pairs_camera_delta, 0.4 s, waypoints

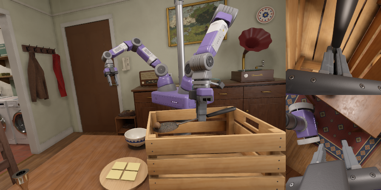R -215 -81 1083, 28 95 -15, -84 17 -51, 40. L 238 94 593, 2 100 8, 3 8 -100, 8. Camera 418, -9 -98 -17

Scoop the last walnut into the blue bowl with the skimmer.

R: position x=+0 y=+0 z=+0 | L: position x=+1 y=-7 z=+2 rotation rx=-0.1 ry=-0.5 rz=+0.1 grip=-8
